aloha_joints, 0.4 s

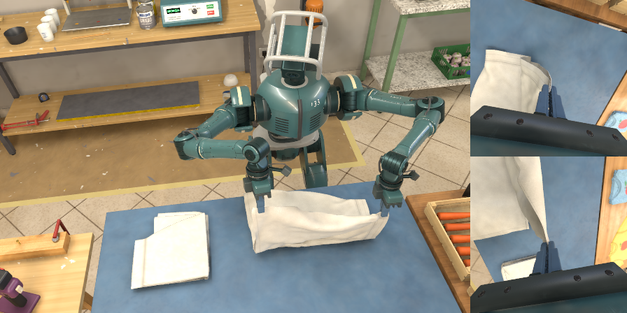R joints 105 40 -76 90 -91 103 133, 526 -204 291, 27 0 -96, 96 11 26, 2. L joints 113 40 -105 90 -79 84 136, 529 205 193, 14 0 -99, 99 -3 14, 3. Torso joints 328. Base. Camera 1264 -295 1289, -70 2 -72, 10 99 -6
[1.966, 0.698, -1.836, 1.569, -1.376, 1.472, 2.376, 0.03, 1.825, 0.698, -1.327, 1.562, -1.581, 1.801, 2.325, 0.02, 0.328, 0.000, 0.000, 0.000]

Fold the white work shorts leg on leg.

[1.974, 0.717, -1.834, 1.611, -1.377, 1.475, 2.399, 0.04, 1.824, 0.716, -1.321, 1.601, -1.572, 1.807, 2.348, 0.01, 0.328, 0.009, 0.000, 0.000]
